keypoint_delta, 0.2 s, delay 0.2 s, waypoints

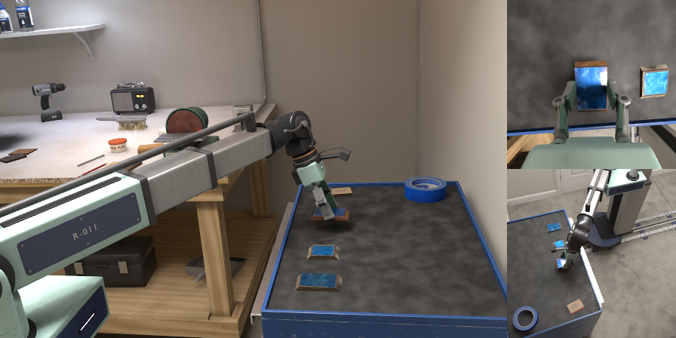R 141 535 1221, 34 93 -9, -25 0 -97, 52. Base. Camera 590, -3 32 95, 100 9 0

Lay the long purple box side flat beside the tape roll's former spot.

R490535496495499496507499512 B499500500
